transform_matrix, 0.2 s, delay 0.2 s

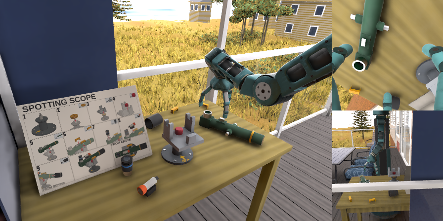R 585 -107 167, 3 -3 -100, -14 99 -4, 137, tips 0 -77 152, 66 38 153, -67 39 152. Base. Camera -20 572 589, 74 -49 -46, -54 -84 4
matrix: -0.989 -0.145 0.034 0.585 -0.146 0.989 -0.030 -0.107 -0.029 -0.035 -0.999 0.167; gripper: 0.137; thumb: 0.000 -0.077 0.152; index: 0.066 0.038 0.153; middle: -0.067 0.039 0.152
base: 0.000 0.000 0.000

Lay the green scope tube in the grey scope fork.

matrix: -0.945 -0.323 0.049 0.561 -0.327 0.939 -0.105 -0.187 -0.012 -0.115 -0.993 0.115; index: 0.067 0.038 0.153; middle: -0.066 0.038 0.152
